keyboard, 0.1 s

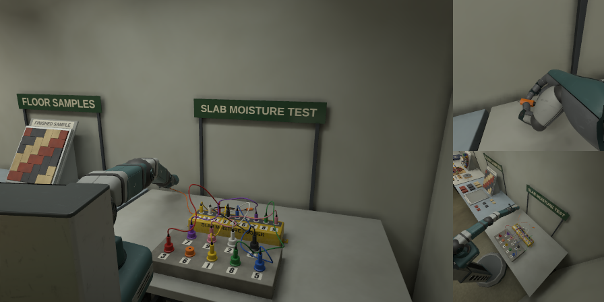R -308 537 1381, -54 61 57, 72 -1 69, 3, tips 18 33 107, 18 56 110, 6 46 61. Base. Camera 597, 0 25 97, 100 0 0

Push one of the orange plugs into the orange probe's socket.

> r8 x3
